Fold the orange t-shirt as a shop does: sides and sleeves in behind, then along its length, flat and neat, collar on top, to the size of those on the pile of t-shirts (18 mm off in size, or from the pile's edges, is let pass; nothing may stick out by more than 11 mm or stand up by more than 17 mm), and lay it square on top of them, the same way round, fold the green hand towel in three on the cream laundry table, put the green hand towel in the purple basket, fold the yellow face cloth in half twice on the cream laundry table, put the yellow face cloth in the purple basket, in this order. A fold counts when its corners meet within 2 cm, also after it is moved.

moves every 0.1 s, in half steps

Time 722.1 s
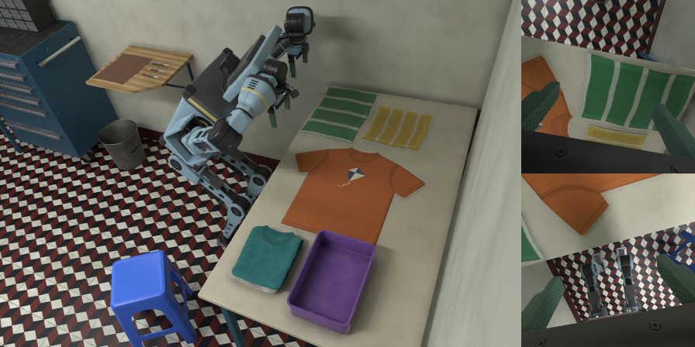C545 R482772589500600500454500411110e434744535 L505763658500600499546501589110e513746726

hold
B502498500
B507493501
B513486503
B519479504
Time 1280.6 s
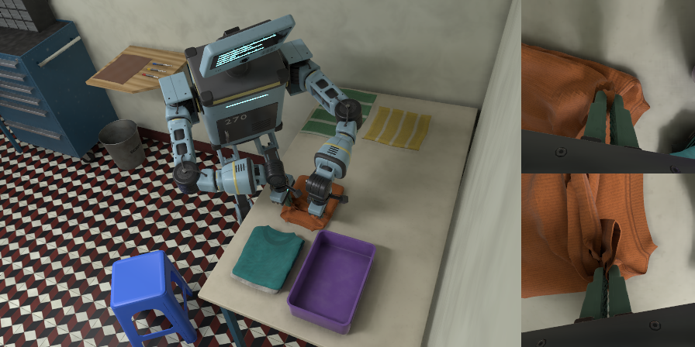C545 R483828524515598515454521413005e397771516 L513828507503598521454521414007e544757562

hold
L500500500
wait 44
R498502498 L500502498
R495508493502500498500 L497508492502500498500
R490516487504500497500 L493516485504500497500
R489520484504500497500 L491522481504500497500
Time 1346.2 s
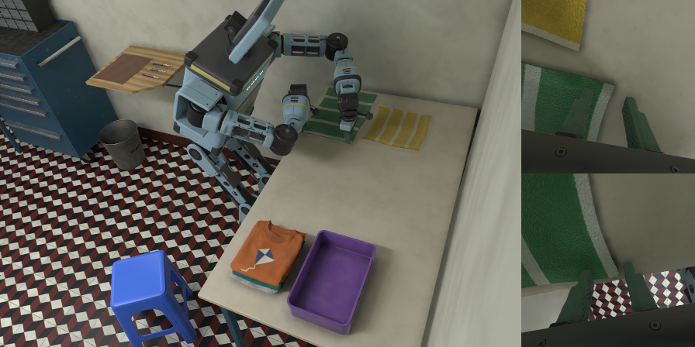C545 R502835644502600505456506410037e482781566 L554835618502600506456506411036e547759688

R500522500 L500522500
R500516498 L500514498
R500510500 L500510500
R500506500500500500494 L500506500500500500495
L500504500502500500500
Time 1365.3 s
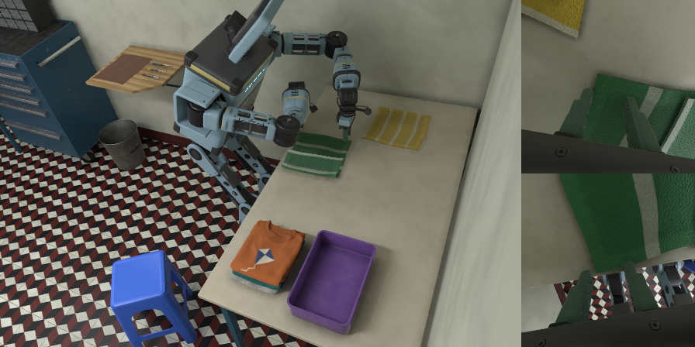C545 R499832640498600495462495407038e486770566 L551831617498600495463495407037e547759694

R500500498500500500497
R500500498
hold
hold
R497498492500500500505
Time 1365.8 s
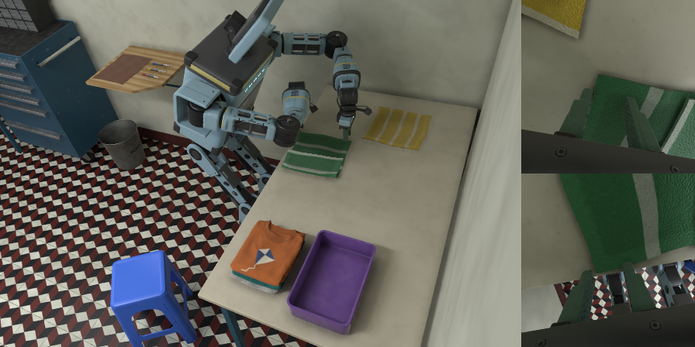C545 R498832639498600495463495407035e486770566 L551831617498600496463495407037e547759694

R493496481500500500511
R489494469
R486494464500500502509
R485496456498500502500
R484498452498500500508
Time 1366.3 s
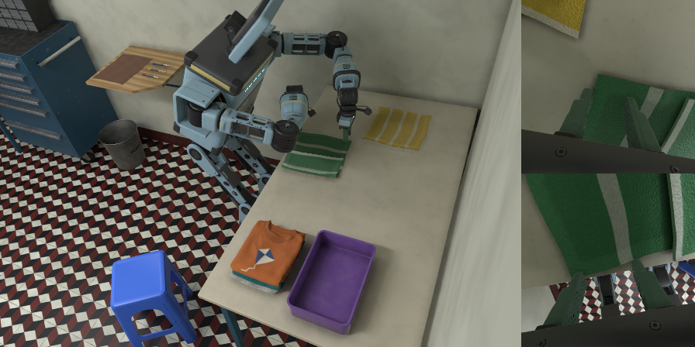C545 R495831630498600495463494407061e484769557 L551831617498600495463495407037e547759694

R484498452
R484498452498500500507
R484500452
R484504454500502502504
R487510458
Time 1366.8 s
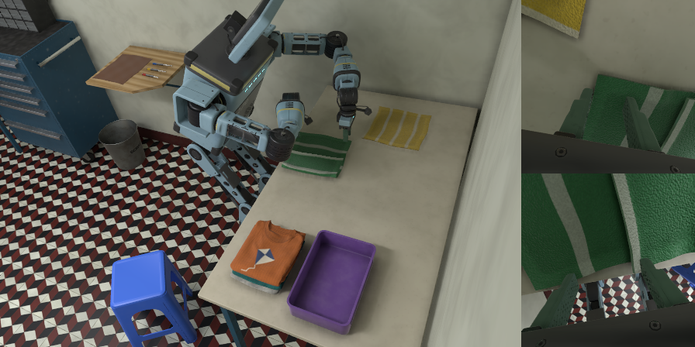C545 R491831617497600494462494408074e480768545 L551831617498600495463495407037e547759694

R490514463500500500500
R493514471
R495514481
R496516490
R499520496500500500503
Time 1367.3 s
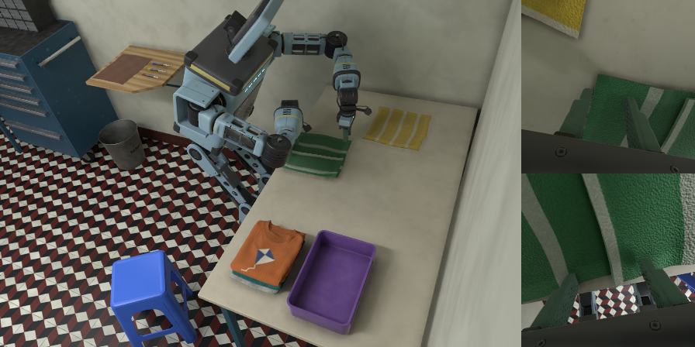C545 R489835611497600494462494408074e476769538 L551831617498600496463495407037e547759694

R500518500
R500514500500500500497
R502508502500498500500
R505504503498494500493
R505502503498494500500
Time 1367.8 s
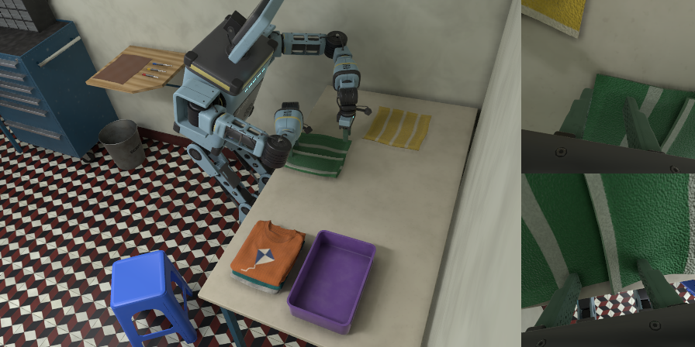C545 R490838611498600494465493407068e476771539 L551831617498600496463495407037e547759694

R503502504498494500497
R503502504500492500500
R505500503500492500500
hold
hold
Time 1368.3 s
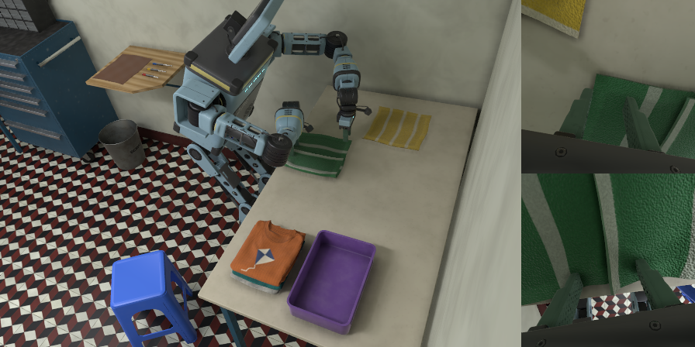C545 R491838612498600493469493405065e477770540 L551831617498600496463495407037e547759694

R500494500
R500486502500500500497
R501484508500502500500
R503486516500504500497
R504482526500506500500
